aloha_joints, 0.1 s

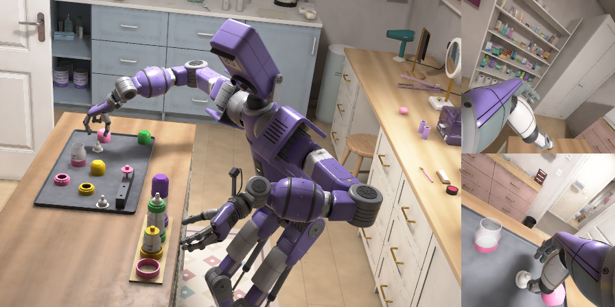R joints 139 101 -121 101 56 -56 51, 417 -575 83, 1 0 -100, 78 -62 1, 46, tips 15 17 124, 24 77 125, 6 77 125, -10 40 66. L joints -27 80 53 132 24 -52 143, 512 380 257, 81 -41 -42, -44 -90 0, 80, tips 15 1 124, 24 -94 125, 6 -94 125, -10 -41 66. Torso joints 438. Base. Camera 1128 1507 1155, -48 -75 -46, -86 49 10
[-0.480, 1.388, 0.922, 2.307, 0.421, -0.905, 2.489, 0.84, 0.015, 0.001, 0.124, 0.024, -0.094, 0.125, 0.006, -0.094, 0.125, -0.010, -0.041, 0.066, 2.423, 1.756, -2.117, 1.767, 0.980, -0.981, 0.887, 0.48, 0.015, 0.017, 0.124, 0.024, 0.077, 0.125, 0.006, 0.077, 0.125, -0.010, 0.040, 0.066, 0.438, 0.000, 0.000, 0.000]

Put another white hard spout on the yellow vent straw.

[-0.480, 1.389, 0.922, 2.307, 0.421, -0.905, 2.489, 0.84, 0.015, 0.001, 0.124, 0.024, -0.095, 0.126, 0.006, -0.094, 0.125, -0.010, -0.040, 0.066, 2.414, 1.752, -2.128, 1.766, 0.972, -0.966, 0.901, 0.46, 0.015, 0.020, 0.124, 0.024, 0.075, 0.125, 0.006, 0.075, 0.125, -0.010, 0.041, 0.066, 0.438, 0.000, 0.000, 0.000]
